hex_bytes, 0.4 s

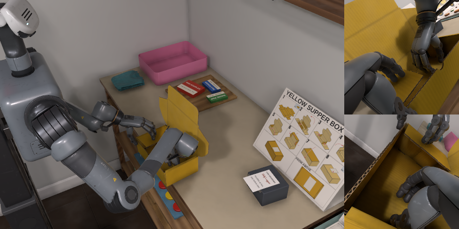R -56 1104 1077, 1 100 -2, -44 2 90, 34, tips 17 22 123, 26 72 125, 6 73 125, -15 73 121. L -183 1031 1178, 34 93 -11, -94 34 -5, 68, tips 17 -4 124, 27 -88 125, 6 -89 124, -16 -89 121. Base. Camera 1123, -4 61 79, 100 6 0

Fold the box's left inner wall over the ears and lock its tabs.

8008008008008008009AA8008008008008008008008008008008008007B68457C4548808A074DE800800800800800800800800800800800800800800800
